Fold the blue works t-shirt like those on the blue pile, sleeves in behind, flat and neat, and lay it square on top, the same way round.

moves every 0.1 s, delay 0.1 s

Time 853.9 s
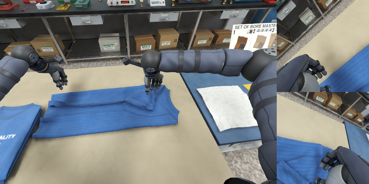C548 R512609359492598480535522591024t515527624i521566626m504566625r488567621l472568610e585547323 L400610369501597476505476403024t515473625i521434626m504434625r488433622l472431609e377571281 E493549

R482507503494500502500 L480507487494497500500
R484507503495500502500 L483507488494498500500
R486506503495500502500 L485507490495498500500
R489506502495500502500 L487505491496498500500
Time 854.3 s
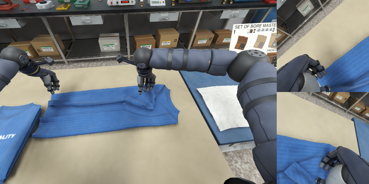C548 R504612360489595470534532588024t515527624i521566626m504566625r487567621l472568610e578550326 L391613363503594467509467406024t515473625i521434626m504434625r488433622l472431609e375570279 E493549

R491505502497500502500 L489504492497499499500
R495502501 L494502496498499500500
hold
R500500500500500500500 L501500500500500500500
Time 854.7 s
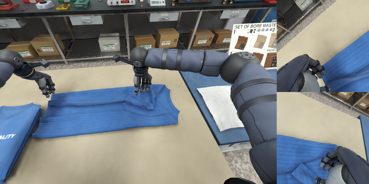C548 R500613361486593465534537587024t515527624i521566626m504566625r488567621l472568610e574552327 L386615360504593463511463408024t515473625i521434626m504434625r488433622l472431609e374570277 E493549

hold
hold
R500502499 L501502500
R500505499 L501505500
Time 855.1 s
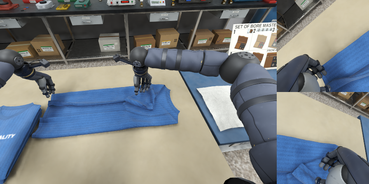C548 R500614361486593465534537587024t515527624i521566626m504566625r487567621l472568610e574552327 L386615360505593463511463408024t515473625i521434626m504434625r488433622l472431609e374570277 E493549

R500508500 L502508500
R499510500 L502510500
R499510499e499502500 L503511500
R499510499e499501500 L503511501
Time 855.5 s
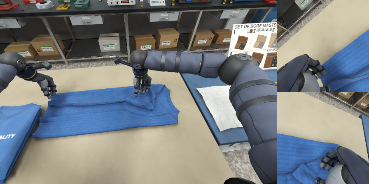C548 R500617361486593465534537587024t515527624i521566626m504566625r488567621l472568610e573554327 L387618360504593463511463408024t515473625i521434626m504434625r488433622l472431609e374571277 E493549

R499509499 L503510501
R500510499 L502510500
R500508500 L502509499
R499506499 L502506499
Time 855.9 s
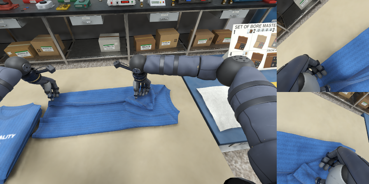C548 R499621360486593465533537587024t515527624i521566626m504566625r488567621l472568610e573555327 L388623360504593463511462408024t515473625i521434626m504434625r488433622l472431609e375573277 E493549

R498503497 L501503498
R497501494 L501501495
R497500492 L501500493
R496500491 L501500493
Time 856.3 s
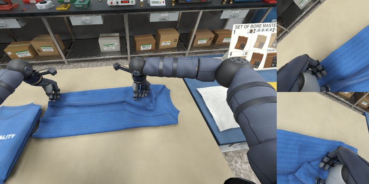C548 R499623359486593465534537587024t515527624i521566626m504566625r488567621l472568610e572556327 L389625359504593463511463408024t515473625i521434626m504434625r488433622l472431609e375574276 E493549

R496500491 L501500492
R496500490 L502500491
R495500489 L502500491
R495500488 L502500490
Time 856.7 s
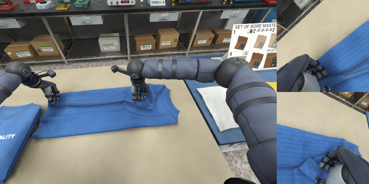C548 R497623355486593465534537587024t515527624i521566626m504566625r487567621l472568610e572557327 L389625356504593463511463408024t515473625i521434626m504434625r488433622l472431609e373574273 E493549

R495501487 L502500489
R494501487 L502500489
R494500487 L502500489
R494500487 L502499489
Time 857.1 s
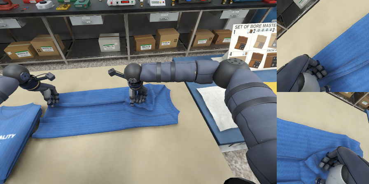C548 R494624350486593466534537587024t515527624i521566626m504566625r487567621l472568610e571557327 L390625351504593463511463408024t515473625i521434626m504434625r488433622l472431609e371574269 E493549

R494500485e496498501 L503499488
R493500485 L503500487
R493500485 L503500488
R493501485 L502499489
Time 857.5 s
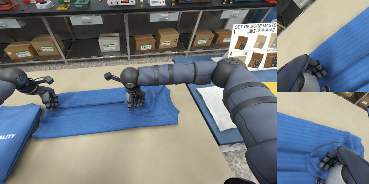C548 R491623344486593466534537587024t515527624i521566626m504566625r487567621l472568610e569557327 L391625346504593463511463408024t515473625i521434626m504434625r488433622l472431609e368573264 E493549

R494500486 L502499491
R495500488 L502498492
R496499490 L502496493
R496498491 L501494493
